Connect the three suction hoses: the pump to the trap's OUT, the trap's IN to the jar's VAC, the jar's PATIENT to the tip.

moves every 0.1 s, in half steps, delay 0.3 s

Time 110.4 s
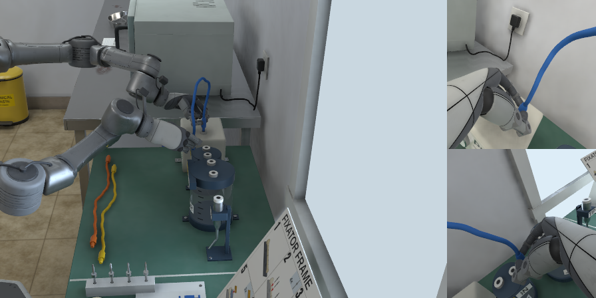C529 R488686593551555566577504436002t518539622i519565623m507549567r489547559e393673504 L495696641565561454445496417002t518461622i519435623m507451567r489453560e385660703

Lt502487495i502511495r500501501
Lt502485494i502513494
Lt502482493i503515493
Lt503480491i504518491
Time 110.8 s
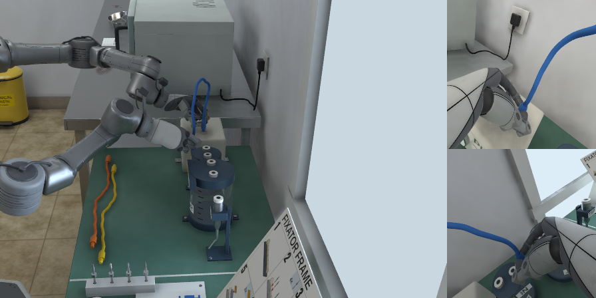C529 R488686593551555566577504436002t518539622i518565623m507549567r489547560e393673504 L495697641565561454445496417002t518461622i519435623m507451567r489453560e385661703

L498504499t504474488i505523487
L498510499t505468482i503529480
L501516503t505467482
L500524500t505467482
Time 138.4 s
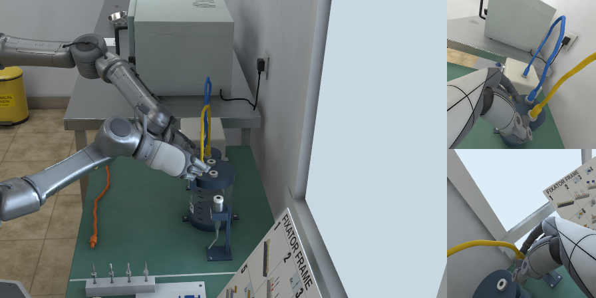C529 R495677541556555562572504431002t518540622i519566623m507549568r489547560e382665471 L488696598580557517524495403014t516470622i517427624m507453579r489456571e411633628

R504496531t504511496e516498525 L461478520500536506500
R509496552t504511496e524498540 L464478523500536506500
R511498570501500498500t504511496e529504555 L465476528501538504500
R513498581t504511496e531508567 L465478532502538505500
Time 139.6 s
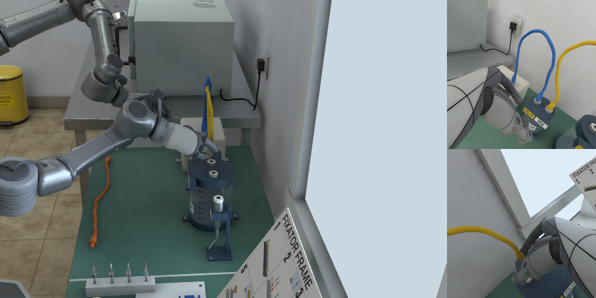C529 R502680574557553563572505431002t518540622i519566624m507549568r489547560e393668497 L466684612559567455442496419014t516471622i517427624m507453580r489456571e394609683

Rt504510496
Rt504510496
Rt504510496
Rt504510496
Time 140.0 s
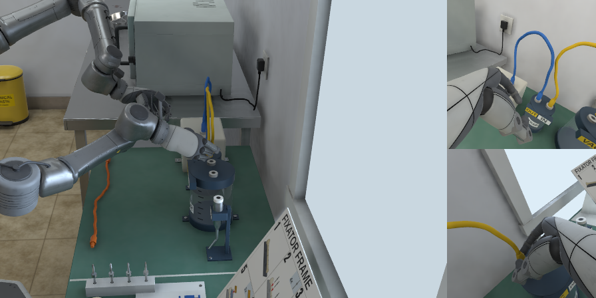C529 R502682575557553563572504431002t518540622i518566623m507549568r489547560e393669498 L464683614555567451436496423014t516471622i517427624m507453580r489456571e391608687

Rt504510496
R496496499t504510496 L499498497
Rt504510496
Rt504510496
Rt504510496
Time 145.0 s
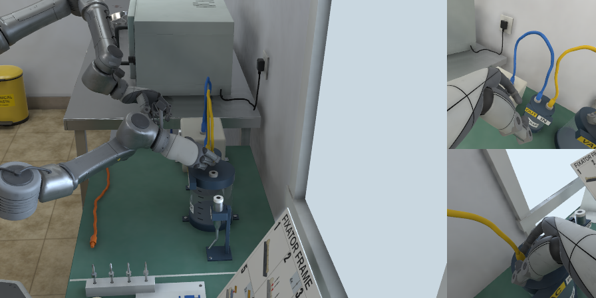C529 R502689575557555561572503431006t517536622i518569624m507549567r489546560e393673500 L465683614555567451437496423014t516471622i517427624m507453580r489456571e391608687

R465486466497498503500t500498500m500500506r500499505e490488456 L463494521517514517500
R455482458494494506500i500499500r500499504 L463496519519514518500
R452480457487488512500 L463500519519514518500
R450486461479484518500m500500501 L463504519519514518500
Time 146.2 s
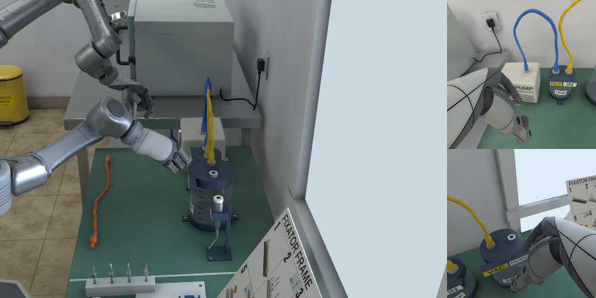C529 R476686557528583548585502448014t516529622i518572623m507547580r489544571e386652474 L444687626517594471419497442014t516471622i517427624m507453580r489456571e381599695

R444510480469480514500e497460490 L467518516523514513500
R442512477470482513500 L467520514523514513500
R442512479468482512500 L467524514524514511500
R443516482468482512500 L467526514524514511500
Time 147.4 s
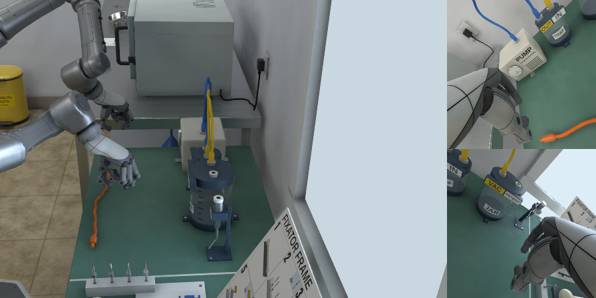C529 R439698541497599485599500485014t516529622i518572623m507547580r489544571e384638469 L423704638492597523405499470014t516471622i517427624m507453580r489456571e390598683

R460550492468484501500 L478540507526512503500
R467556492468482501500 L479540505525512502500
R474560495472486501500 L484542503522512504500
R482560498477488498500e518532534 L486542503518510502500
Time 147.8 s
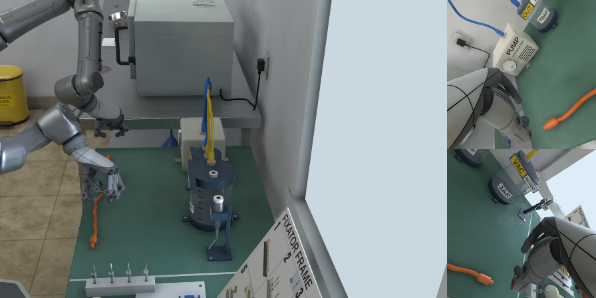C529 R429707538499592461600500497014t516529622i518572623m507547580r489544571e387641474 L418712641491590542402500480014t516471622i517427624m507453580r489456571e398603672

R487556500487492500500 L490540503510506502500e524534462
R494544500 L492534504e516528478
R498524499 L496518501e508520490
R498508499 Le502510501
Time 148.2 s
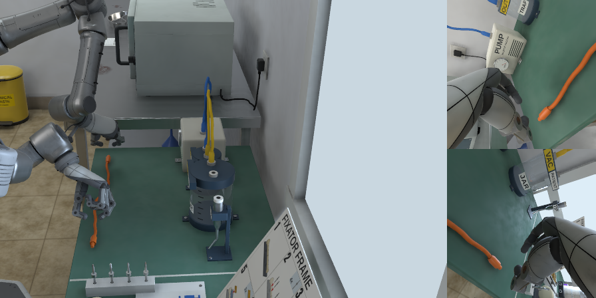C529 R425721536505582443600500508014t516529622i518572623m507547580r489544571e390647480 L415722643493582556401500488014t516471622i517427624m507453580r489456571e404611662

hold
hold
hold
hold
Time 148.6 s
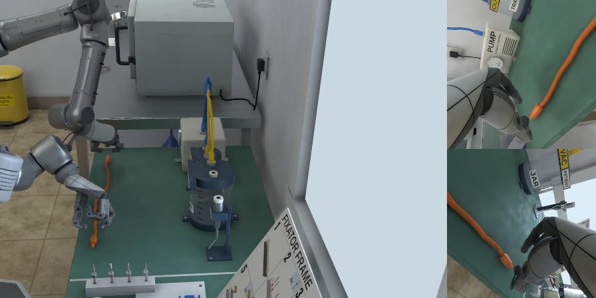C529 R425725536504582443600500508014t516529622i518572623m507547580r489544571e390649480 L415725643493582557401500489014t516471622i517427624m507453580r489456571e405613661

R498500499
hold
R500500500
hold
hold
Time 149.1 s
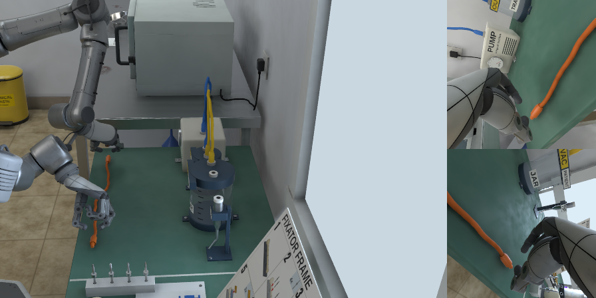C529 R425726536504582443600500508014t516529622i518572623m507547580r489544571e390649480 L415725643493582556401500489014t516471622i517427624m507453580r489456571e405613661

hold
R496514499498498499500 L497518501501502498500
R494532498498496499500 L497534503503504499500
R496536499 L497538501
R498532499501496498500t500502500i500499500 L498532499500502500500t500499500i500502500
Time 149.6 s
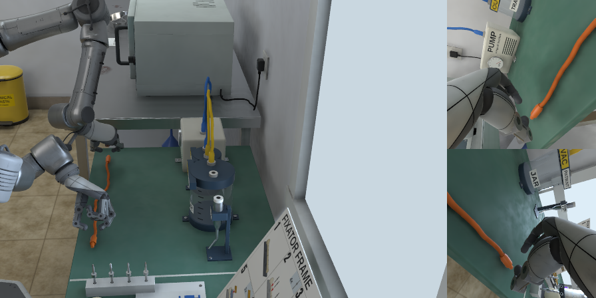C529 R425726536505582443600500508014t516529622i518572623m507547580r489544571e390650480 L415726643494582556401500489014t516471622i517427624m507453580r489456571e406615661

R498524499t501505500i501495500 L497526501t501495500i501505500
R498516499500500500500 L497518501
R497508501t501505500i501495500 Lt501495500i501505500
Rt501505500i500496500 L496506499t501496500i501504500
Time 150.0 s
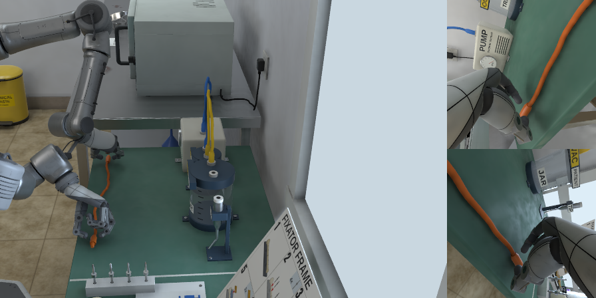C529 R425734536507582443599500511013t516530622i518572623m507547580r489544571e390656481 L415734643495582557400500491013t516470622i518428624m507453580r489456571e408621659

Rt501505500i501496500 Lt501496500i501505500
Rt501505500i501495500 Lt501496500
R496504499t500499500 Lt501496500
Rt500504498i500495498 Lt501496500i501505500
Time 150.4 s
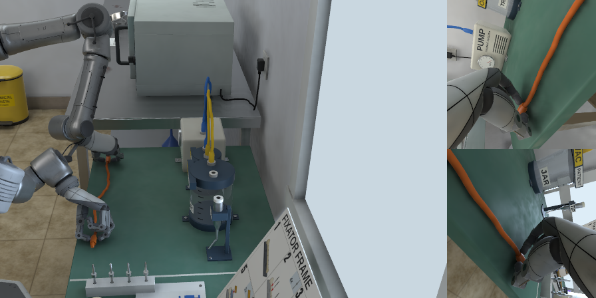C529 R425735536507582443599499511005t517536622i518568623m507547580r489544571e390656481 L415735643495582557400501491006t517464622i518431624m507453580r489456571e408622658

Rt501514494i502487493m500500497r500500498 Lt500501500
Rt502523490i504479488r500500497 Lt500496499i501505498
Rt502523490i504478488m500500496r500500497 Lt501487495i503514494m500500497r500500497
Rt502523490i504479489m500500497r500500497 Lt502478491i504521489
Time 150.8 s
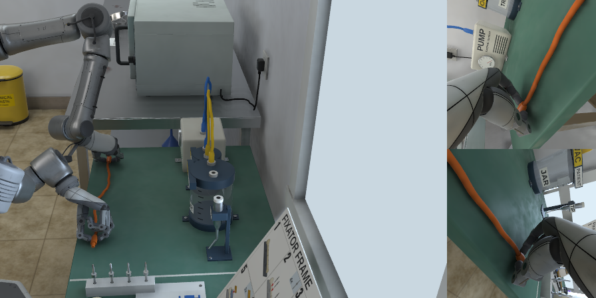C529 R425735536507582443599499511002t518538622i518566623m507547580r489544571e390656481 L415735643496582557400501491002t518461622i518431624m507453580r489456571e408622658

Rt502522490m500500497r500500497 Lt502477489i504522488m500500496r500500497
Rt502522490m500500497r500500497 Lt502477490m500500497r500500497
Rt502523490m500500497r500501497 Lt502477490m500500497r500500497
Rt502523490m500500497r500501497 Lt502477490m500500497r500500497
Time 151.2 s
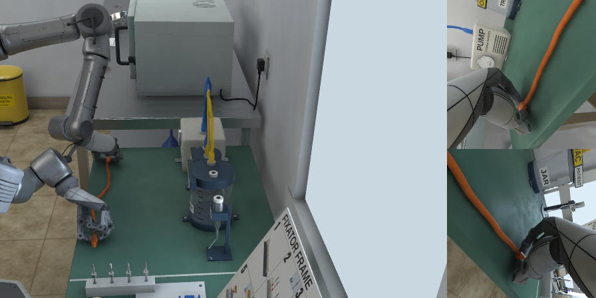C529 R425735536507582443599499511001t518539621i519565622m507547575r489544567e390656481 L415735643495582557400501491000t518460621i518434622m507453577r489456569e408622658

R498500499t502523490m500500497r500501497 L499502497t502478489m500500497r500499497
R499486497503500499500t502523490m500500497r500501497 L499482496498502499500t503478489m500500497r500499497
R502466494505500498500t502523490m500501498e495476483 L505458493496502494500t503478489m500500497r500499497
R505448487515498495500t502518492i503484492m500501498r500501498e484464462 L510438489488502485500t503480491i501520490m500500497r500499497
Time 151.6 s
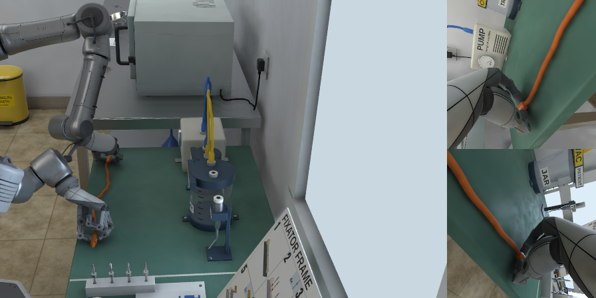C529 R425735536506582443599500511001t518539622i519565622m507547571r489545563e390656481 L415735644495582557400501490000t518459621i521434622m507453573r489456565e408622659

R506440483524498492500t501512495i502489495m500501498r500501498e470462440 L514430484478502477500t502485494i500515494m500500497
R513438477527500489500t501510496i502491497m500501498r500501499e464464436 L522432480475500474500t501491497i499509497m500499497r500499498
R518442474527500489500t501510496m500501499 L528436476475498474500t502489495i502510496r500498499
R520444473529500491500t501510496 L533442474475498474500t502486494i502513494m500498499
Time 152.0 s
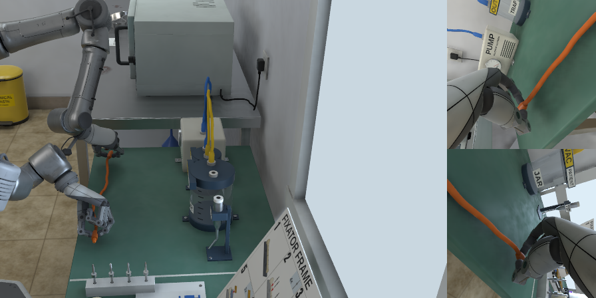C529 R426729534508585448599497511001t518539622i519565623m507548569r489546560e388652476 L417727642501585553401506492000t518459621i520434622m507453570r489455562e406615661

R523446472529502491500t501510496r500500501 L536446471475498474500t502490496i502509496
R525446473529502491500t501511496i501489495 L537450469473496473500
R525446471529502491500t501510496i501490495e449476448 L537452467473494475500
R525448471529504491500t501511496i501489495m500500501e451476453 L539456467473494475500t502488495i502512495r500501500
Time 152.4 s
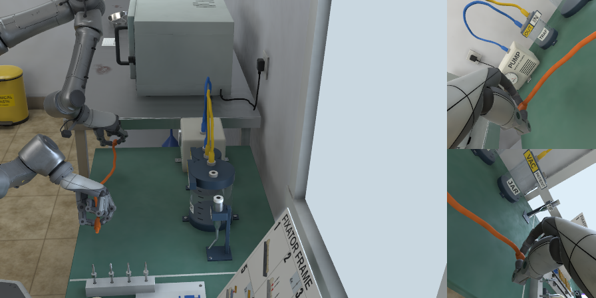C529 R431715529516594469599486509002t518539622i519566623m507549567r489547559e376643458 L425712635520592534404525487001t518459622i519433623m507451567r489453560e399605670

R528450470531504492500t501510496i502491496e450482456 L540458466473492475500t502490496i501510496
R532454471531504492500t501510496e453490464 L541462462473490475500t502488495i501512495
R534454472529506491500t501511495i502490495e461492471 L543464458474490478500i501511496
R534452476528508493500t501510496i501491496 L545464457473488480500t502486494i502513494
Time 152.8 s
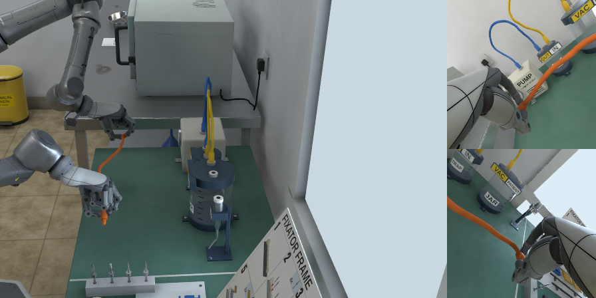C529 R437704524521597490598479503002t518539622i518565623m507549567r489547560e364638447 L434702627536592516411539476001t518459622i519433623m507451567r489453560e398603672

R533456478528508493500t501510496 L545466457471486479500t502487495i502512495
R535460481528508493500t501511496i502490496 L545470452473484480500t502486494i502513494
R538460482528510493500t501510496i502491496 L544470448473482480500t503484493i503515493
R539462486529510496500t501510496 L546470444473482482500t503481491i503517491
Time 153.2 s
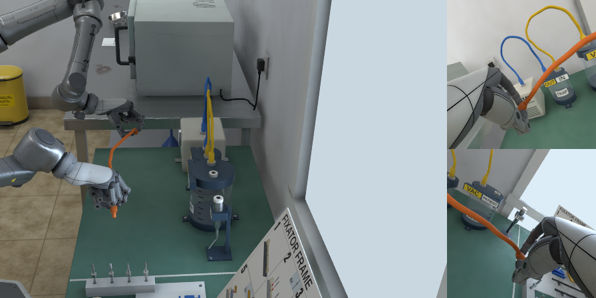C529 R445694519526596510596474493002t518539622i519565623m507549568r489547560e357636442 L445694617550587502421546460001t518459622i518433623m507451567r489454560e400605669

R540464489529510496500t501510496 L546472442473482482500t503479490i504519490
R539464491527512495500 L547474440474482484500t503477489i504521489
R541466492527512497500e509506505 L548476439474480484500t504477489
R544470495527512497500e516508510 L548476439473480486500t503477489i501523488
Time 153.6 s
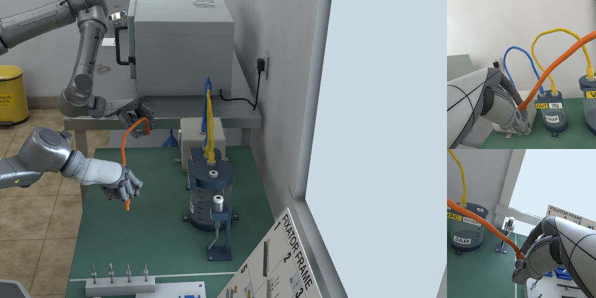C529 R454685516531591529595474481002t518539622i519566623m507549568r489547560e354637440 L456687604562578492434546440001t518459622i518434623m507451567r489454560e404610660

R546472495527512497500e517514511 L548478437472480488500t503477489e513514428
R546474495526512499500e521516512 L550478437472478488500e508504418
R547476494528514499500t501511496i501490496e522518514 L551478435472478488500e508518420
R548480496528514499500t501511496e524522515 L550480437474478491500t504476488i504522488
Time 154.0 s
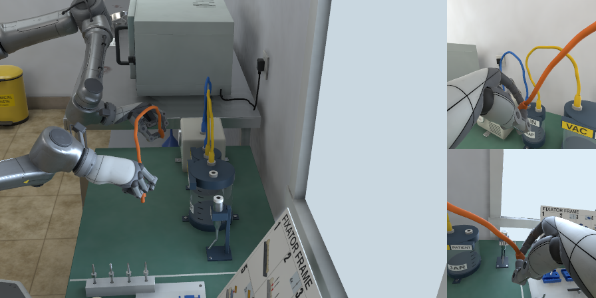C529 R464678514536582544592478467002t518539622i519566623m507549568r489547560e356638442 L468682590571570488450538422001t518459622i520433623m507451567r489454560e408614646

R550482497526514499500t502514494i502487494e527522518 L551482440473478492500
R552486497525514501500t501513495i502488495 L555484441473478492500
R553490496525514501500t501514494i502487494 L556488444473476492500
R553496494527514501500t502511496i502490496m500500499 L559492447472476494500
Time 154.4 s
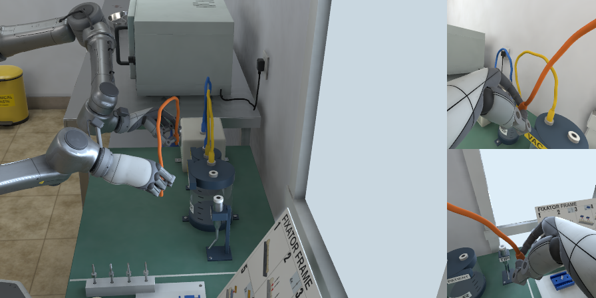C529 R474674513540573555589485456002t518539622i518566623m507549568r489547560e359641444 L479678577577562488465526410001t518459622i519434623m507451567r489454560e409617634

R551500493525514502500t501514494i502488494 L559498453474478497500
R547504494518510502500t502516493i503485493 L553510466480484497500
R542508496513508500500t502518492i503483492 L547520476486490497500
R532510501t503521490i504481490m500500501 L531526490492496497500
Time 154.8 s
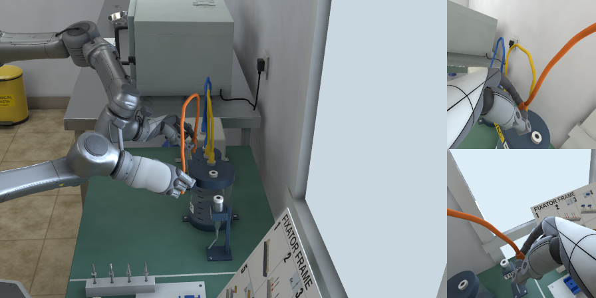C529 R488672512545560566583498444002t518539622i519565623m507549567r489547560e367647450 L494675563582556491486505401001t518459622i518434623m507451567r489454560e407629610

R520512503t503523489i504479489 L515528501
R509506503t503521490i504481490 L505516504
R501500504500500500500t502516493i503486493m500500499r500500499 Lt503480491i503517492
R497498501t501510496i501492497 Lt503486494i502512495m500500499r500499499
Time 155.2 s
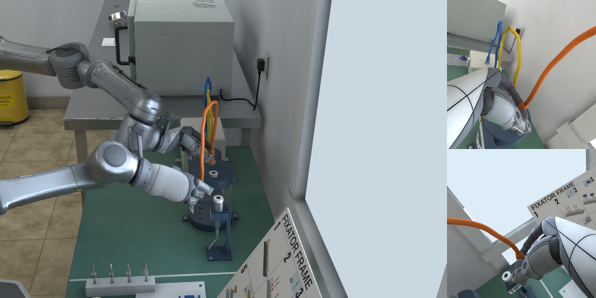C529 R497674511548555569581504441002t518539622i519565623m507549567r489547560e371650454 L503680558583555492494496400001t518459622i518434623m507451567r489454560e404635599

Rt501510496e506496506 Lt503489495i502509497
Rt501510496 Lm500501500
Rt501510496m500500501r500500501 Lm500500501r500500501
hold
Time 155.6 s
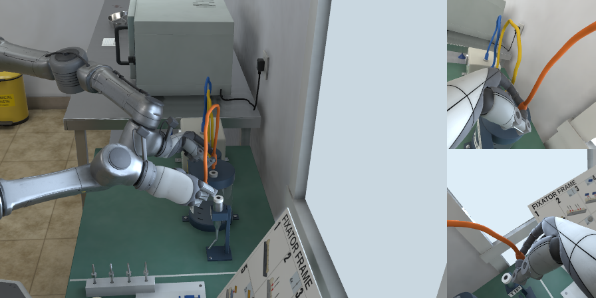C529 R498675511548555569580504441002t518539622i519565623m507549567r489547559e372650455 L504682557583555492493496400001t518459622i518434623m507451567r489453559e403637598

hold
R497494503 L495496507
R496494505
L495496507
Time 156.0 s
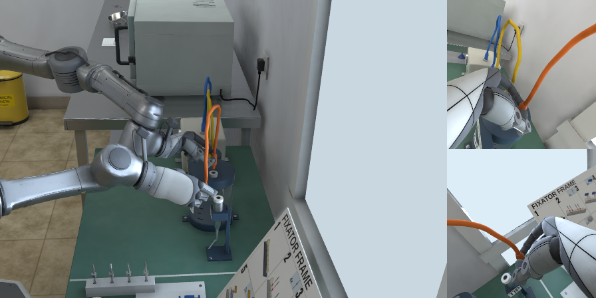C529 R498675511548555568580504441002t518539622i518566623m507549568r489547560e372650455 L504682557583555492493496400001t518459622i519433624m507451567r489453560e403637597

hold
hold
hold
L495502502
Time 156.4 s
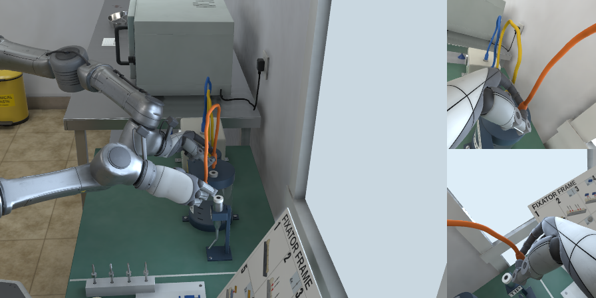C529 R498675511548555568580504441002t518539622i518566623m507549568r489547560e372650455 L504682558583555492493496400001t518459622i519433624m507451567r489453560e404636598

L495508502500498500500
L497510503
L497508501
L495508502
L494506504
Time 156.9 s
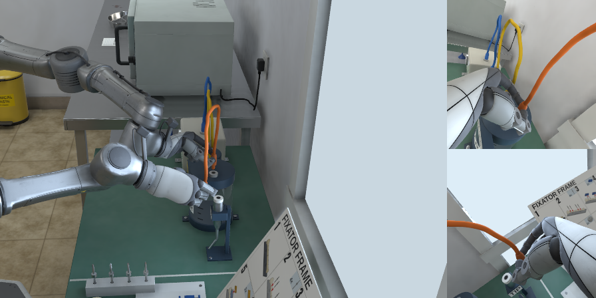C529 R498675511548555568580504441002t518539622i518566623m507549568r489547560e372650455 L504683558583555492493496400001t518459622i519433624m507451567r489453560e403637597

L496506505
L497506503
L495506502
L494504504t503489495i501511495
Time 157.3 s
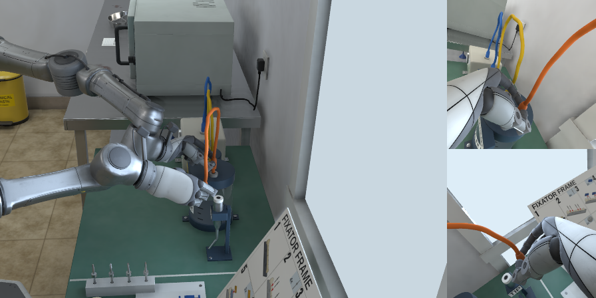C529 R498675511548555568580504441002t518539622i518566623m507549568r489547560e372650455 L504686558583555493494496400001t518459622i519433624m507451567r489453560e403639596

Lt503487495i501513494
Lt504484494i502516493
L497502503t504482492i503517492
Lt505479490i504519490
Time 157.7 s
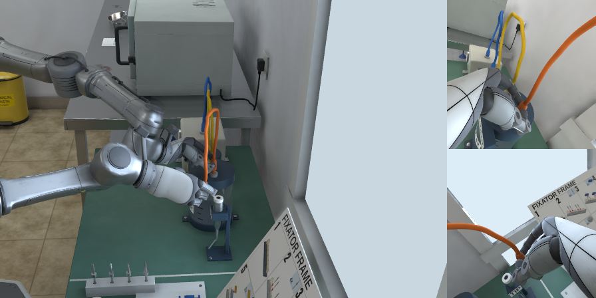C529 R498675511548555568580504441002t518539622i518566623m507549568r489547560e372650455 L504687558584554493494496400001t518459622i519433624m507451567r489453560e402640596

Lt505477489i505522489
L496504505t505473485i505526484
L496510505t506469482i506530481
L497518503t506468481
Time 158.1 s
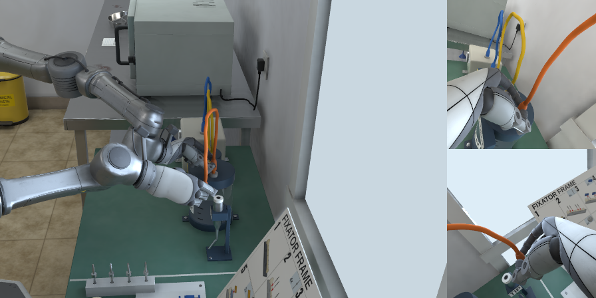C529 R498675511548555568580504441002t518539622i518566623m507549568r489547560e372650455 L504687558583555493494496400001t518459622i520433623m507451567r489453560e402640596

L497522503t506468481
L497522503t506468481i507530480
L499526504
L499526504t504468482i507531479
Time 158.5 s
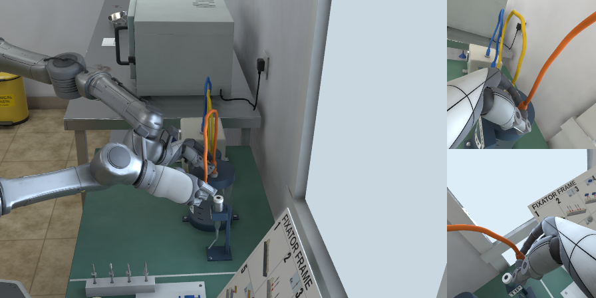C529 R498675511548555568580504441002t518539622i518566623m507549568r489547560e372650455 L504688558584554493494496400001t518459622i518433623m507451567r489453560e402641595

L499524504t504468483
L497516503t504468483
L495508502t504468483
L494500504t504468483
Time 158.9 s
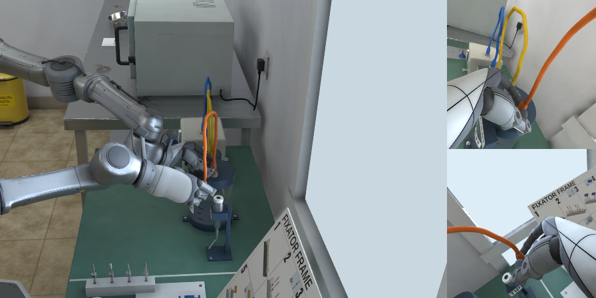C529 R498675511548555568580504441002t518539622i518566623m507549568r489547560e372650455 L504690558584554493494497400001t518459621i519433623m507451567r489453560e401643594

L494496504t504468482
L492492504t504468482i507531480
Lt504468482
Lt503471484i506528482
